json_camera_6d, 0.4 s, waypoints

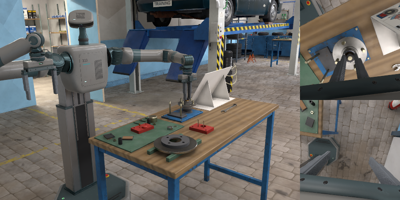R -521 -27 1376, 3 96 27, -67 22 -71, 128. L 258 -17 1967, 3 96 26, 85 -17 51, 26. Base. Camera 621, -3 -96 -27
{"right": {"position": [-0.521, -0.027, 1.376], "rotation": [0.746, 0.157, -0.648, -0.666, 0.217, -0.714], "gripper": 0.128}, "left": {"position": [0.258, -0.017, 1.967], "rotation": [-0.533, -0.208, 0.820, 0.845, -0.167, 0.508], "gripper": 0.026}, "base": [0.000, 0.000, 0.000]}

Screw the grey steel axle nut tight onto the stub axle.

{"right": {"position": [-0.521, -0.027, 1.376], "rotation": [0.746, 0.155, -0.648, -0.666, 0.218, -0.714], "gripper": 0.128}, "left": {"position": [0.257, -0.017, 1.967], "rotation": [-0.522, -0.211, 0.826, 0.852, -0.164, 0.497], "gripper": 0.017}, "base": [0.000, 0.000, 0.000]}
